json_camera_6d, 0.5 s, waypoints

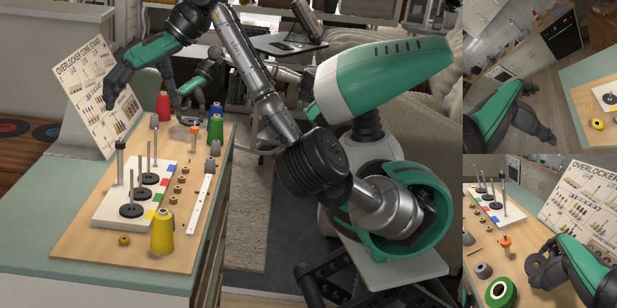R -129 -109 1813, 6 100 8, -93 8 -35, 33, tips 15 12 124, 15 76 125, 7 44 68, -10 40 60, -21 39 54. L -159 -97 1057, -8 90 43, 99 1 17, 96, tips 15 12 123, 21 -106 124, 4 -106 125, -13 -107 122, -28 -104 102. Base. Camera 1627, 8 -90 -43
{"right": {"position": [-0.129, -0.109, 1.813], "rotation": [0.359, 0.052, -0.932, -0.931, 0.083, -0.354], "gripper": 0.033, "thumb": [0.015, 0.012, 0.124], "index": [0.015, 0.076, 0.125], "middle": [0.007, 0.044, 0.068], "ring": [-0.010, 0.040, 0.060], "little": [-0.021, 0.039, 0.054]}, "left": {"position": [-0.159, -0.097, 1.057], "rotation": [-0.149, -0.435, 0.888, 0.986, 0.005, 0.168], "gripper": 0.096, "thumb": [0.015, 0.012, 0.123], "index": [0.021, -0.106, 0.124], "middle": [0.004, -0.106, 0.125], "ring": [-0.013, -0.107, 0.122], "little": [-0.028, -0.104, 0.102]}, "base": [0.000, 0.000, 0.000]}

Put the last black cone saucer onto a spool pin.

{"right": {"position": [-0.152, -0.140, 1.711], "rotation": [0.115, 0.063, -0.991, -0.993, -0.030, -0.118], "gripper": 0.018, "thumb": [0.016, 0.024, 0.124], "index": [0.016, 0.064, 0.123], "middle": [0.007, 0.044, 0.063], "ring": [-0.010, 0.041, 0.057], "little": [-0.021, 0.041, 0.051]}, "left": {"position": [-0.160, -0.096, 1.057], "rotation": [-0.149, -0.435, 0.888, 0.986, 0.005, 0.168], "gripper": 0.096, "thumb": [0.015, 0.012, 0.123], "index": [0.021, -0.106, 0.124], "middle": [0.004, -0.106, 0.125], "ring": [-0.013, -0.107, 0.122], "little": [-0.028, -0.104, 0.102]}, "base": [0.000, 0.000, 0.000]}
